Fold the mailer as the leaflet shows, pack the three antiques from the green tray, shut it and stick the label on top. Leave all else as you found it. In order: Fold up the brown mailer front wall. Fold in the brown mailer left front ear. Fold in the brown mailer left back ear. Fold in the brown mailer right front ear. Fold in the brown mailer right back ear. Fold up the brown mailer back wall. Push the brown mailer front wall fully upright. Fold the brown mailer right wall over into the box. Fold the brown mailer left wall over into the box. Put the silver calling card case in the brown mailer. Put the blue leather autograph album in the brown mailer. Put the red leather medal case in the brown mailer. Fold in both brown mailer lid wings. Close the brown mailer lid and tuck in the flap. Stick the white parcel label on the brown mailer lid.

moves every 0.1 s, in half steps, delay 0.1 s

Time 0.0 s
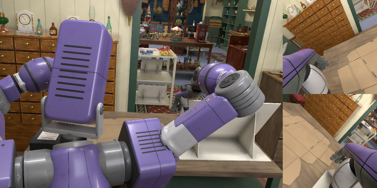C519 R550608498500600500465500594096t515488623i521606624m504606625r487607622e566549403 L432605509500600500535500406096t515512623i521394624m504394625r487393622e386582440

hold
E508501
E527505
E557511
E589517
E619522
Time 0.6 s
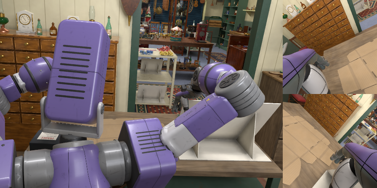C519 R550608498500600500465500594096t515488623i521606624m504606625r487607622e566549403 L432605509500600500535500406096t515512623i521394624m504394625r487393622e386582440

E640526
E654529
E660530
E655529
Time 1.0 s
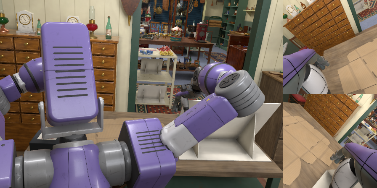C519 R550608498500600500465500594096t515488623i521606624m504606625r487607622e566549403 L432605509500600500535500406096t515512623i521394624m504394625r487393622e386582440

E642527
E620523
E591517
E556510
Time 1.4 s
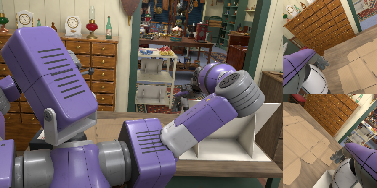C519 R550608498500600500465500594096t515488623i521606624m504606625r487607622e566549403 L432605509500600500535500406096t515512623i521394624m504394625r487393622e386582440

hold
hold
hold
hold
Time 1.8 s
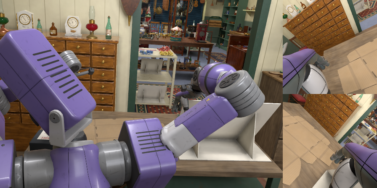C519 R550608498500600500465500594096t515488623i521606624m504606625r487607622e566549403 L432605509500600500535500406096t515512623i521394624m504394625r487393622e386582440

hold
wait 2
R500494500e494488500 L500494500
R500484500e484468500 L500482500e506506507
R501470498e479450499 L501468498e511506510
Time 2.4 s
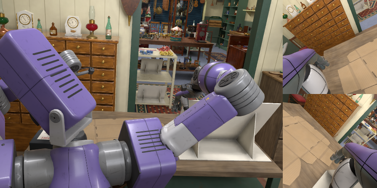C519 R550607497500600500465500594096t515488623i521606624m504606625r487607622e565547403 L432603509500600500535500406096t515512623i521394624m504394625r487393622e386582440

R501458498e477440500 L502460499e512494507
R500450500e480440501 L500450500e514482505
R501446502e485444500 L500446500e516476504
R500454500502500499500e496454499 L500454500501500502500e511474501
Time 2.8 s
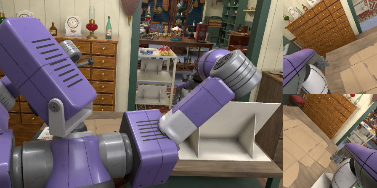C519 R550596497500600500465500594096t515488623i521606624m504606625r487607622e561534403 L432592508500600500535500406096t515512623i521394624m504394625r487393622e390578442

R500456500e499458496 L500456500e510472499
R500458500e500458500 L500458500e510472499
R500460500e500458500 L500458500e508470500
R500460500e500458500 L500458500e508470498
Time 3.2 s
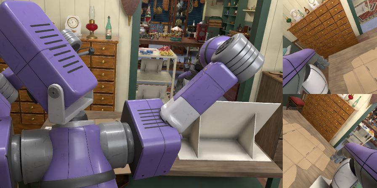C519 R550587497500600501465499594096t515488623i521606624m504606625r487607622e561525403 L432583508500600500535501406096t515512623i521394624m504394625r487393622e392572442

R500458500501500502500e500458500 L500458500502500499500e508470498
R500454500e500456500 L500454500e510468497
R500458500e500456500 L500458500e512468499
R500460500e500454500 L500460500e512468499
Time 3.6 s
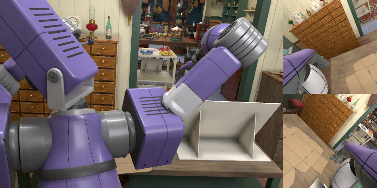C519 R550578497499600501465499594096t515488623i521606624m504606625r487607622e561516403 L432573508500600501535501406096t515512623i521394624m504394625r487393622e394565441

R500458500e498452501 L500460500e514470496
R500458500e499452502 L500460500e516470498
R500466500e499452504 L500468500498500501500e515476496
R499480502498500499500e502458508 L501482502e514486496
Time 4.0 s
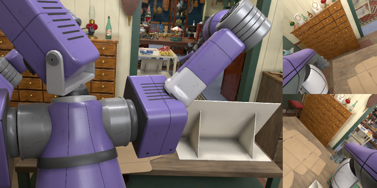C519 R550569497499600501465499594096t515488623i521606624m504606625r487607622e560505403 L432565508500600501535501406096t515512623i521394624m504394625r487393622e397559440

Re503478510 L501500502e510504499
R501502502 Le507510502
L500500500500500500500
hold
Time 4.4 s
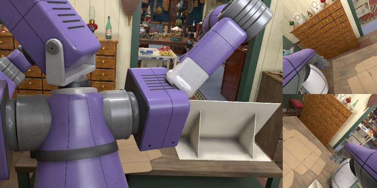C519 R550569498500600500465500594096t515488623i521606624m504606625r487607622e561503404 L432565509500600500535500406096t515512623i521394624m504394625r487393622e398560440

L500496500
hold
B500502499
B501505496
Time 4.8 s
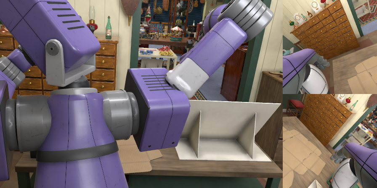C519 R550569498500600500465500594096t515488623i521606624m504606625r487607622e560503404 L432565509500600500535500406096t515512623i521394624m504394625r487393622e398560440

R498498499 B503509493
B504513490
B505517487
B505521484
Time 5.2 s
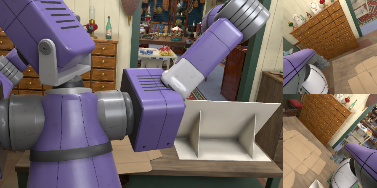C519 R548569495500600500468500595096t515488623i521606624m504606625r487607622e556503401 L431565509500600500532500405096t515512623i521394624m504394625r487393622e395560442

B506523482
B507526479
B508529477
B509532475
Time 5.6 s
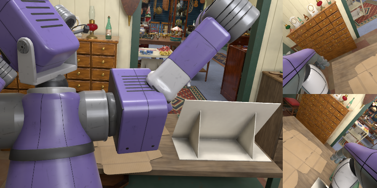C519 R544569489500600500473500596096t515488623i521606624m504606625r487607622e546503395 L428565511500600500527500404096t515512623i521394624m504394625r487393622e388560446

B510534474
B510536472
B511538471
B511537471
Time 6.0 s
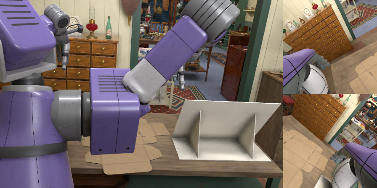C519 R538569482500600500481500598096t515488623i521606624m504606625r487607622e532503388 L424565513500600500519500402096t515512623i521394624m504394625r487393622e379560451

B511538470
B511538470
B511539469
B511538470
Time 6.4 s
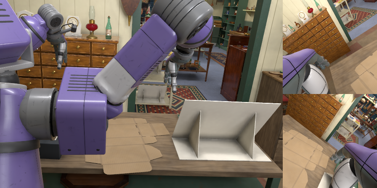C519 R531569474500600500490500600096t515488623i521606624m504606625r487607622e517503381 L420565515500600500510500400096t515512623i521394624m504394625r487393622e370560458

B510537472
B510535473
B510533474
B509531475
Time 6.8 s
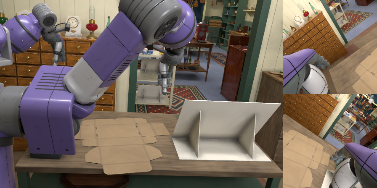C519 R523569468500600500499500600096t515488623i521606624m504606625r487607622e502503377 L416565518500600500501500400096t515512623i521394624m504394625r487393622e362560466

B508529477
B507526480
B506522483
B505519485
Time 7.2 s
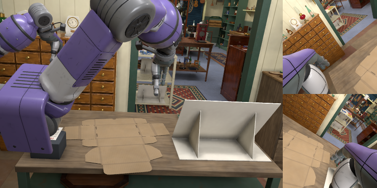C519 R517569464500600500505500600096t515488623i521606624m504606625r487607622e490503374 L414565521500600500495500400096t515512623i521394624m504394625r487393622e356560471

B504516488
B503512491
B502508494
B501504496
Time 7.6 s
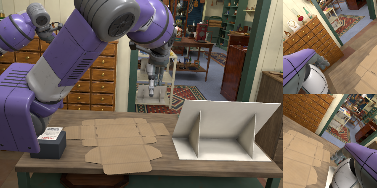C519 R514569462500600500508500600096t515488623i521606624m504606625r487607622e485503373 L412565522500600500492500400096t515512623i521394624m504394625r487393622e353560474

B500502497
B500503496
B500505491
B500509486
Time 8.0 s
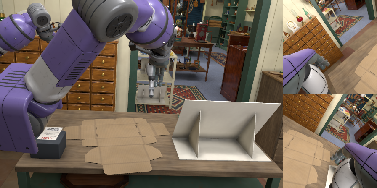C519 R515569460500600500509500600096t515488623i521606624m504606625r487607622e483503371 L414565521500600500491500400096t515512623i521394624m504394625r487393622e354560475

B500512481
B500514476
B500517472
B500520468
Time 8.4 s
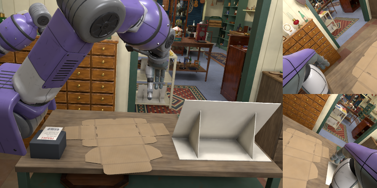C519 R514569452500600500516500599096t515488623i521606624m504606625r487607622e477503365 L418565520500600500484500401096t515512623i521394624m504394625r487393622e354560478

B500522464
B500524459
B500526455
B500529452
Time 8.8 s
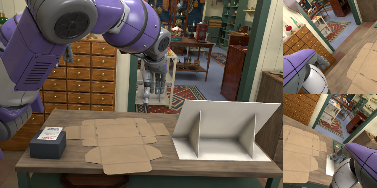C519 R512569438500600500528500596096t515488623i521606624m504606625r487607622e465503356 L424565517500600500473500404096t515512623i521394624m504394625r487393622e356560482

B501531448
B501532446
B501534444
B501536441
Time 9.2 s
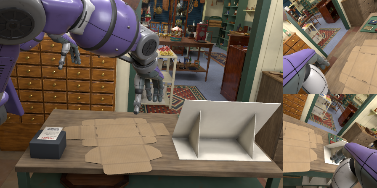C519 R506569419500600500543500590096t515488623i521606624m504606625r487607622e447503347 L432565511500600500458500409096t515512623i521394624m504394625r487393622e360560488

B501537438
B501538436
B501539435
B501539434
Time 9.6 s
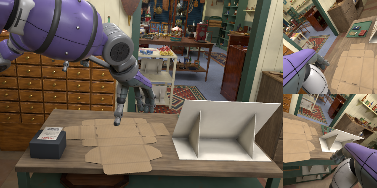C519 R496569399500600500559500581096t515488623i521606624m504606625r487607622e424503339 L440565503500600500441500419096t515512623i521394624m504394625r487393622e365560494

B501540432
B501540433
B501541433
B501541432
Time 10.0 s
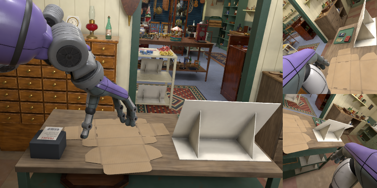C519 R481569380500600500574500567096t515488623i521606624m504606625r487607622e398503335 L447565493500600500426500433096t515512623i521394624m504394625r487393622e372560499

B501540433
B502539435
B502539435
B501537438
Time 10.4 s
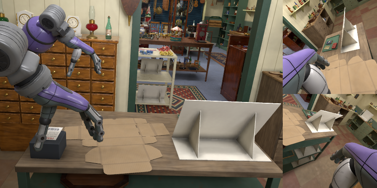C519 R462569365500600500586500552096t515488623i521606624m504606625r487607622e373503337 L452565482500600500414500448096t515512623i521394624m504394625r487393622e379560503

B501537438
B501535440
B500534442
B500532446
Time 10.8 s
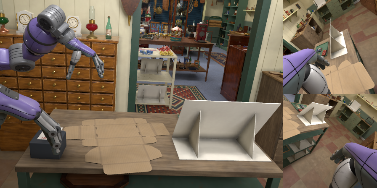C519 R444569354500600500594500535096t515488623i521606624m504606625r487607622e350503343 L455565472500600500407500464096t515512623i521394624m504394625r487393622e386560505

B500531449
B501528453
B501526456
B500524459
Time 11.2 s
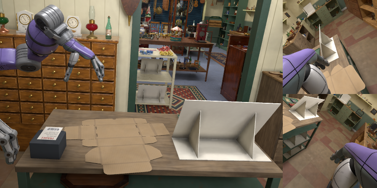C519 R427569348500600500598500521096t515488623i521606624m504606625r487607622e333503351 L455565463500600500402500479096t515512623i521394624m504394625r487393622e393560506

B500522465
B500519469
B500516473
B500514476
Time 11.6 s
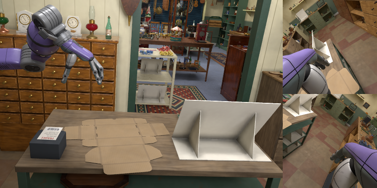C519 R416569346500600500599500512096t515488623i521606624m504606625r487607622e323503357 L455565457500600500401500488096t515512623i521394624m504394625r487393622e397560506

B500511481
B499508486
B499505491
B500503496
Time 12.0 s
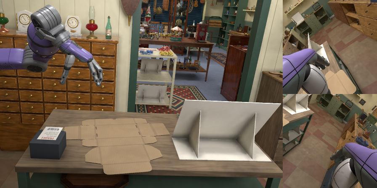C519 R410569345500600500600500507096t515488623i521606624m504606625r487607622e318503360 L454565454500600500400500493096t515512623i521394624m504394625r487393622e398560506

hold
B500503500
B499506499
B499509499
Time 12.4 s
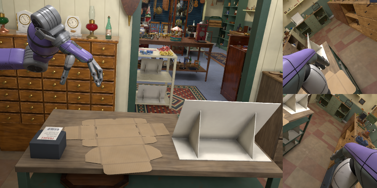C519 R410569345500600500600500507096t515488623i521606624m504606625r487607622e317503362 L454565455500600500400500493096t515512623i521394624m504394625r487393622e398560507

B499511499
B498514498
B498516498
B498519498
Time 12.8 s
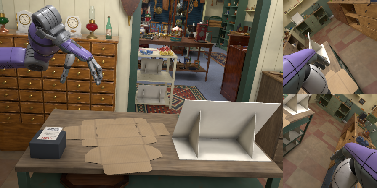C519 R409569350500600500600500507096t515488623i521606624m504606625r487607622e316503367 L453565460500600500400500493096t515512623i521394624m504394625r487393622e398560512

B498521498
B497524497
B497526497
B497528497
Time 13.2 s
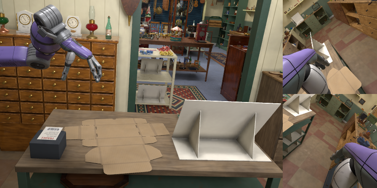C519 R406569360500600500600500506096t515488623i521606624m504606625r487607622e313503377 L451565468500600500400500494096t515512623i521394624m504394625r487393622e396560521

B497529497
B496531496
B496532496
B496534496
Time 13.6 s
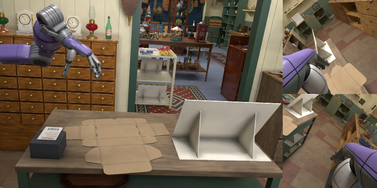C519 R402569372500600500600500505096t515488623i521606624m504606625r487607622e310503390 L449565480500600500400500495096t515512623i521394624m504394625r487393622e394560533

B496536496
B496537496
B495539496
B495540496
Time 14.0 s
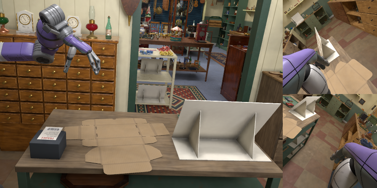C519 R399569386500600500600500504096t515488623i521606624m504606625r487607622e306503406 L447565494500600500400500496096t515512623i521394624m504394625r487393622e392560548

B496539495
B496539495
B495540495
B495541496
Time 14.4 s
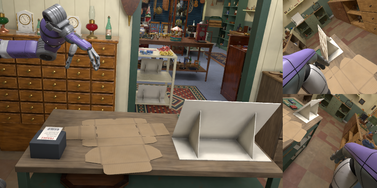C519 R394569402500600500600500502096t515488623i521606624m504606625r487607622e303503423 L444565509500600500400500498096t515512623i521394624m504394625r487393622e391560564

B495541496
B496540496
B496541495
B496539495
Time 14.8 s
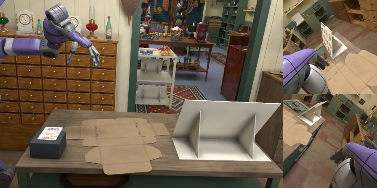C519 R390569418500600500600500501096t515488623i521606624m504606625r487607622e299503440 L441565525500600500400500499096t515512623i521394624m504394625r487393622e389560580

B495538496
B495537496
B496537496
B496536496
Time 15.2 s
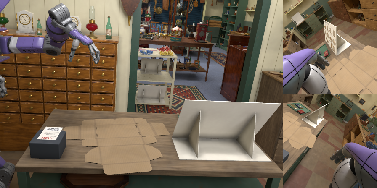C519 R387569433500600500600500499096t515488623i521606624m504606625r487607622e296503457 L439565539500600500400500500096t515512623i521394624m504394625r487393622e388560595

B496534496
B496532496
B497530497
B497528497
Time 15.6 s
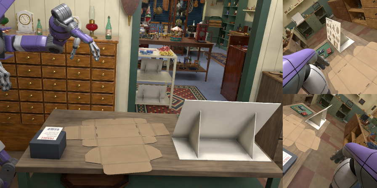C519 R384569446500600500600500498096t515488623i521606624m504606625r487607622e293503471 L437565552500600500400500502096t515512623i521394624m504394625r487393622e386560608

B497526497
B497524497
B497522498
B498520498
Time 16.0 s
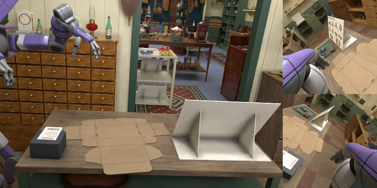C519 R382569456500600500600500498096t515488623i521606624m504606625r487607622e291503481 L436565561500600500400500502096t515512623i521394624m504394625r487393622e386560618

B498518498
B498515498
B498512499
B499510499
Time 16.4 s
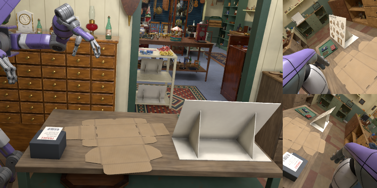C519 R381569463500600500600500497096t515488623i521606624m504606625r487607622e290503488 L436565567500600500400500503096t515512623i521394624m504394625r487393622e385560624

B500507499
B500504499
hold
hold
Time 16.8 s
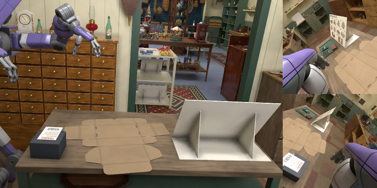C519 R381569465500600500600500497096t515488623i521606624m504606625r487607622e290503490 L436565569500600500400500503096t515512623i521394624m504394625r487393622e385560626

hold
B500501498
B500504496
B500506493
